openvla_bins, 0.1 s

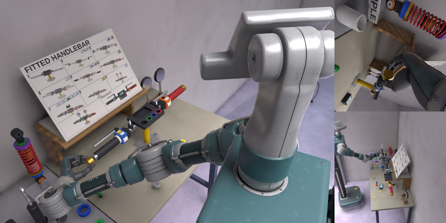R -296 191 1021, 60 -27 75, -79 -36 50, 27, tips 15 25 124, 23 68 125, 6 66 125, -10 43 56, -22 42 51. Base. Camera 924, -3 -78 -62

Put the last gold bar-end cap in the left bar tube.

129 127 129 128 128 128 33 128 128 128 128 128 128 128 128 128 128 128 128 128 128 128 128 128 128
